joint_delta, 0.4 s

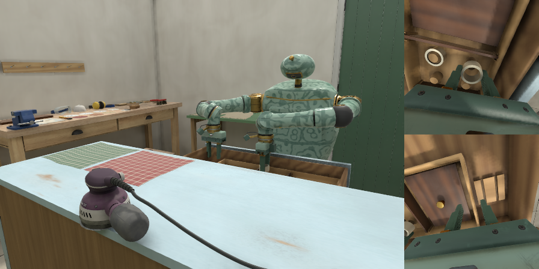R joints 101 49 -82 97 -131 115 9, 565 -268 97, 0 0 -100, 0 -100 0, 41. L joints 107 6 -97 87 -121 101 -41, 515 -31 64, 1 1 -100, -100 1 -1, 43. Torso joints 174. Base. Camera 1622 386 486, -81 -55 -22, -56 83 -2

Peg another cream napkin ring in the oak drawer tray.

L477496488487489479503490 B500500500
